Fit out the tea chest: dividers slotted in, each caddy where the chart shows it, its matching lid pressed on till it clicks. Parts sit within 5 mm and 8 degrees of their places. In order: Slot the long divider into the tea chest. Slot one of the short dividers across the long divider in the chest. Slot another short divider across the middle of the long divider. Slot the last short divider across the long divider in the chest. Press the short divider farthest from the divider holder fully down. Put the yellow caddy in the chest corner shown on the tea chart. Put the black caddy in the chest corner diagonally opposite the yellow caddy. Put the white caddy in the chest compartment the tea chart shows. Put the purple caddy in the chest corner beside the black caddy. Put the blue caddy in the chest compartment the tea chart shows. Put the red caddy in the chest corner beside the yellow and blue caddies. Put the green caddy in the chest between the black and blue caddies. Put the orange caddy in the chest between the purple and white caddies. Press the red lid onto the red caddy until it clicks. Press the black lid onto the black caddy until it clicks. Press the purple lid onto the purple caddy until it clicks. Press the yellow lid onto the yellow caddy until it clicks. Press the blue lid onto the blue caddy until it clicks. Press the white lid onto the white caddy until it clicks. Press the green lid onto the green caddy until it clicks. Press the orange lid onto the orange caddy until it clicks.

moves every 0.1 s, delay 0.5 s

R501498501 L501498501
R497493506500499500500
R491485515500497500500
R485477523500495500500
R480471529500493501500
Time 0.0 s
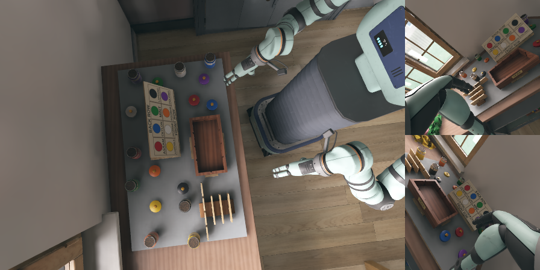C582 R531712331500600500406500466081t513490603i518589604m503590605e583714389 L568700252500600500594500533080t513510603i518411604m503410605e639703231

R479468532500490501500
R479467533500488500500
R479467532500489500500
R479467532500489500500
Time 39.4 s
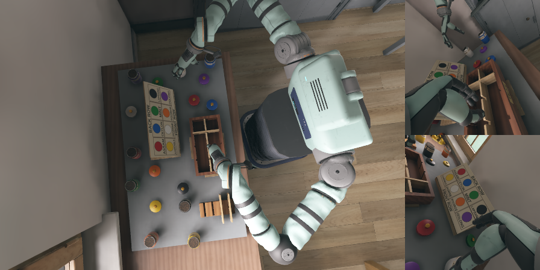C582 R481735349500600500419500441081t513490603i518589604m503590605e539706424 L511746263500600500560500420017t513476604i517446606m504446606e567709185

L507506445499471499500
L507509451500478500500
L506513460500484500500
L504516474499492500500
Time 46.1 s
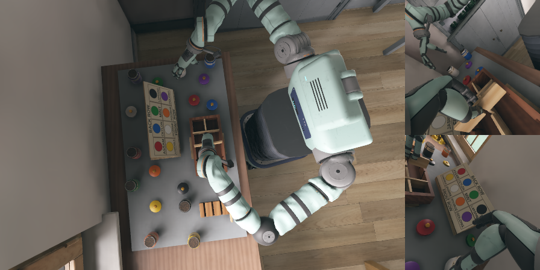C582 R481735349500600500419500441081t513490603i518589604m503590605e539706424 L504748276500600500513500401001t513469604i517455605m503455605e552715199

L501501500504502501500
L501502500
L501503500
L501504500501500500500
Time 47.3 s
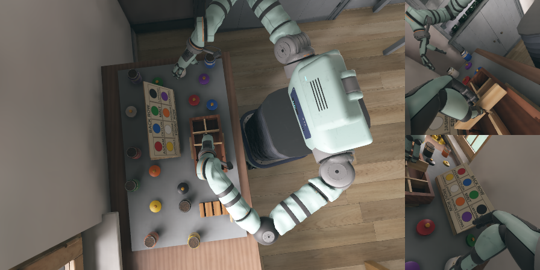C582 R481735349500600500419500441081t513490603i518589604m503590605e539706424 L503751277499600504512504401001t513470604i518456605m503455605e553719199

hold
hold
L501501499500498500500
L502501498500496500500
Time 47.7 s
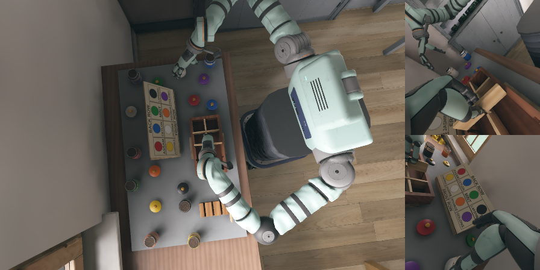C582 R482735349500600500419500441081t513490603i518589604m503590605e539706424 L504752277499600504512504401001t513470604i518456605m503455604e553720199

L502500499499496498500
L500500500497498497500
L499500500497500496500
L499499501497500496500
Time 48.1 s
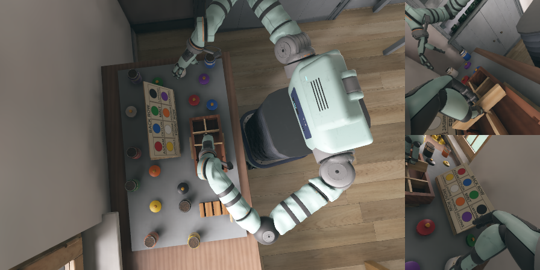C582 R481735349500600500419500441081t513490603i518589604m503590605e539706424 L504753277499600504512504401001t513470604i518456605m503455604e553720198

L499500501496500496500
L499500501497500497500
L500499500498500498500
L500499499
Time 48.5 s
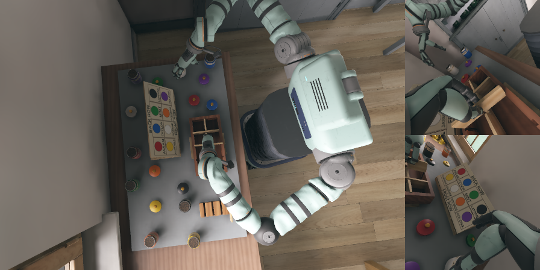C582 R481735349500600500419500441081t513490603i518589604m503590605e539706424 L504753276501600502516502401001t513470604i518456605m503455604e553719198

hold
Lm501502500
L500500499500499500500
L501500498500497500500
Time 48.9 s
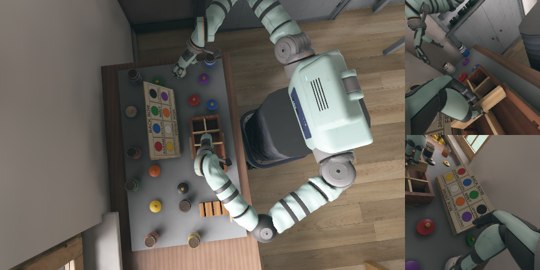C582 R482735349500600500419500441081t513490603i518589604m503590605e539706424 L504753277507600497516496401001t513470604i518456605m503456604e550717201

L502500498500497500500
L501500499499498497500
L500499499498499495500
L499499500498499494500
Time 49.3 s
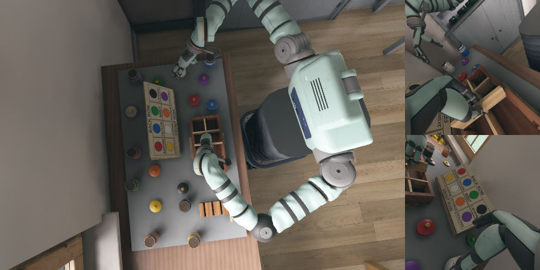C582 R482735349500600500419500441081t513490603i518589604m503590605e539706424 L504753277508600497516495401001t513470604i518456605m503455604e550716202

L499500500498499494500
hold
L500499499
hold
